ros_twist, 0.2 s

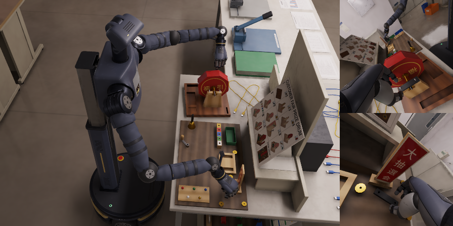R 620 -340 38, 2 -1 -100, 93 -36 2, 17, tips 15 24 125, 15 69 125, 6 43 74, -10 40 66, -22 39 59. L 553 446 217, -4 -4 -100, -9 100 -4, 15, tips 15 -26 124, 15 -69 126, 7 -44 74, -10 -40 66, -22 -39 59. Base. Camera 354 -1231 1535, -4 69 -73, 100 7 2

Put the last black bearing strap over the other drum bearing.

right_twist: {linear: {x: 0.001, y: 0.005, z: -0.056}, angular: {x: 0.00, y: 0.00, z: 0.00}}
right_gripper: {position: 0.017}
right_thumb: {thumb_x: 0.000, thumb_y: 0.000, thumb_z: 0.000}
right_index: {index_x: 0.000, index_y: 0.000, index_z: 0.000}
right_middle: {middle_x: 0.000, middle_y: 0.000, middle_z: 0.000}
right_ring: {ring_x: 0.000, ring_y: 0.000, ring_z: 0.000}
right_little: {little_x: 0.000, little_y: 0.000, little_z: 0.000}
left_twist: {linear: {x: 0.000, y: 0.000, z: 0.000}, angular: {x: 0.00, y: 0.00, z: 0.00}}
left_gripper: {position: 0.015}
left_thumb: {thumb_x: 0.000, thumb_y: 0.000, thumb_z: 0.000}
left_index: {index_x: 0.000, index_y: 0.000, index_z: 0.000}
left_middle: {middle_x: 0.000, middle_y: 0.000, middle_z: 0.000}
left_ring: {ring_x: 0.000, ring_y: 0.000, ring_z: 0.000}
left_little: {little_x: 0.000, little_y: 0.000, little_z: 0.000}
cmd_vel: {linear: {x: 0.000, y: 0.000}, angular: {z: 0.00}}
